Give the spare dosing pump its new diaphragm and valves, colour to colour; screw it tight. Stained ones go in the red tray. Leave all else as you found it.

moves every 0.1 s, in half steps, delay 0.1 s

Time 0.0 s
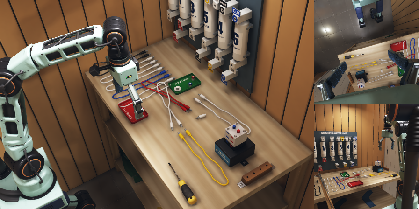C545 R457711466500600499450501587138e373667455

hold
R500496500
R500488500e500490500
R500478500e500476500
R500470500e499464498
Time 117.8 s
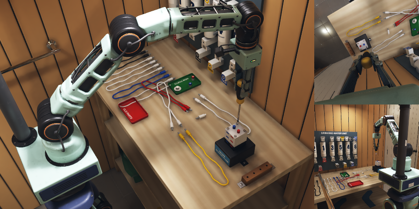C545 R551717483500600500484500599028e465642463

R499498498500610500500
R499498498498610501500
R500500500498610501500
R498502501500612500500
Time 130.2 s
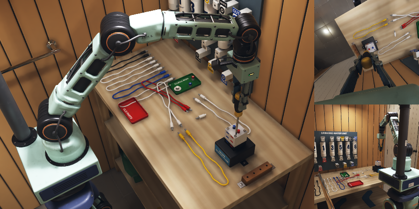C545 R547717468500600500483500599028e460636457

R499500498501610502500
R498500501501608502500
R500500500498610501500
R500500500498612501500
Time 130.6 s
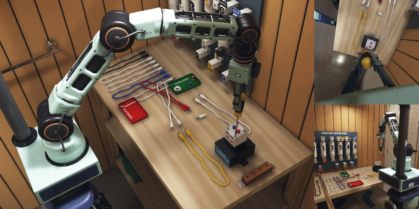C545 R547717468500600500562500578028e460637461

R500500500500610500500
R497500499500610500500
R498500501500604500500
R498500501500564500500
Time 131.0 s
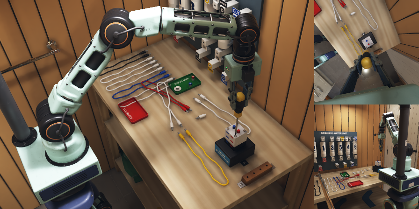C545 R547717468500600500600500508028e459637465

R500500500500522500500
hold
hold
R498502501
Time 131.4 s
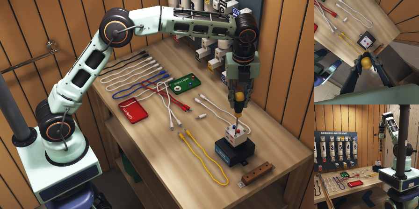C545 R547717468500600500600500498028e459637466

R498506501
R500512500
R500516500500492500500
R500512500500454500500
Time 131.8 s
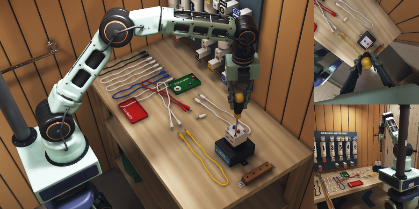C545 R547719468500600500600500501028e459638466

R500508500500412500500
R500508500500394500500
R499508498500388500500
R501508497500388500500
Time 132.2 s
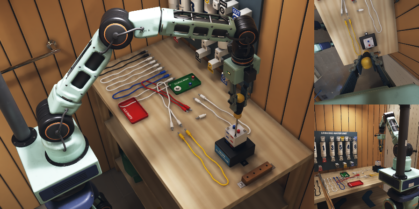C545 R547719468501600500574499567028e459636462

R501508497499388503500
R502508499498388501500
R499506498500388500500
R499506498500388500500
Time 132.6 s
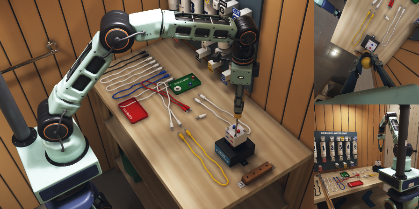C545 R547719468501600500500500600028e460636457

R501506497498388501500
R501506497498388501500
R501506497500388500500
R501506497500386500500
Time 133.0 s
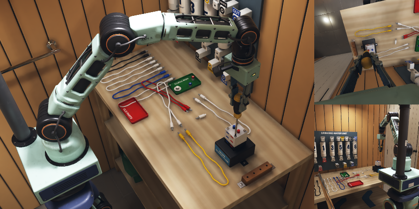C545 R547719468500600501426500567028e461636453

R499506498498388501500
R499506498498388501500
R499506498500390500500
R501506497500388500500
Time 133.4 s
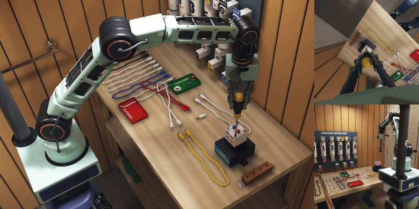C545 R547719468500600500401500490028e461636448

R501506497498388501500
R501506497498390501500
R501506497500390500500
R500506496500388500500
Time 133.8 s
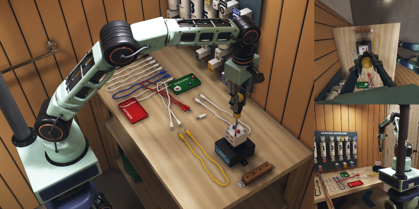C545 R547719469500600500433500426028e462637445

R499506498500394500500
R499506498500436500500
R501506497498476501500
hold
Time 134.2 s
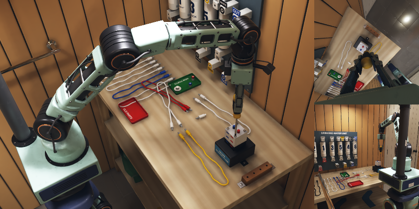C545 R547719468500600500487501401028e463638441

hold
R499496498
R499486498500508500500
R499484498500546500500
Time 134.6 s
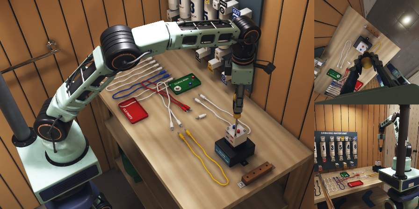C545 R547718468500600500485500401028e463638442

R500492500500588500500
R501498502498608501500
R502500504498610501500
R501500502500608500500
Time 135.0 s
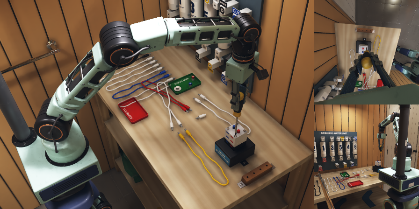C545 R547717468500600500430500429028e462637445

R502500499500610500500
R502498499500612500500
R501500502500612500500
R501500502498610501500
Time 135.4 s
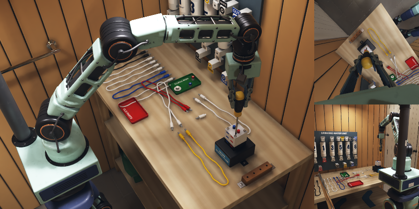C545 R547717469500600500400500505028e462636449

R500500500498610501500
R502500499500610500500
R501500497500610500500
R499498498500610500500
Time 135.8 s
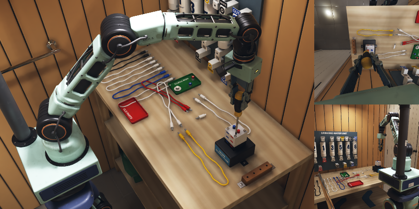C545 R547717468500600500444500583028e461636454

R500500500500612500500
R500500500500610500500
R500500500500610500500
R499500498500610500500
